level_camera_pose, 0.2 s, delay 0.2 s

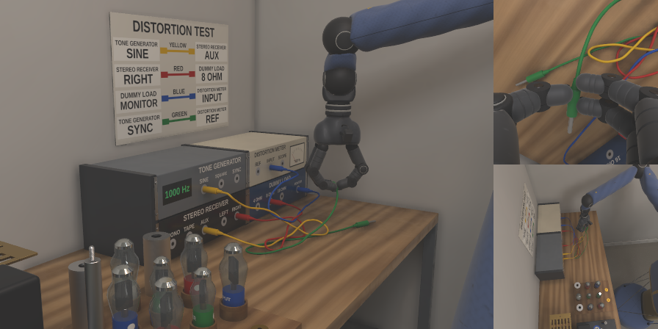R 214 297 1215, 0 100 1, -100 0 -9, 3, tips 0 -15 158, 15 9 160, -15 12 160. Base. Camera 403, 0 19 98, 100 0 0
R554574554500600501400500491003t500500500i500500500m500500500 B500500500

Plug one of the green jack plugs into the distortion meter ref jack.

R542569557499600501417500444000t500514491i500490494m500487493
